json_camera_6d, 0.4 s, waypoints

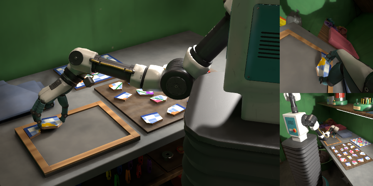R -285 88 1275, -13 89 43, -89 9 -44, 58, tips 15 10 124, 23 85 126, 6 81 125, -10 43 56, -22 42 51. Base. Camera 1599, -1 -87 -49
{"arm": {"position": [-0.285, 0.088, 1.275], "rotation": [0.430, 0.442, -0.787, -0.894, 0.086, -0.440], "gripper": 0.058, "thumb": [0.015, 0.010, 0.124], "index": [0.023, 0.085, 0.126], "middle": [0.006, 0.081, 0.125], "ring": [-0.010, 0.043, 0.056], "little": [-0.022, 0.042, 0.051]}, "base": [0.000, 0.000, 0.000]}

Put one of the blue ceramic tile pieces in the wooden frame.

{"arm": {"position": [-0.286, 0.096, 1.280], "rotation": [0.430, 0.442, -0.787, -0.894, 0.085, -0.440], "gripper": 0.043, "thumb": [0.016, 0.018, 0.125], "index": [0.023, 0.080, 0.126], "middle": [0.006, 0.079, 0.125], "ring": [-0.010, 0.043, 0.055], "little": [-0.021, 0.042, 0.051]}, "base": [0.000, 0.000, 0.001]}
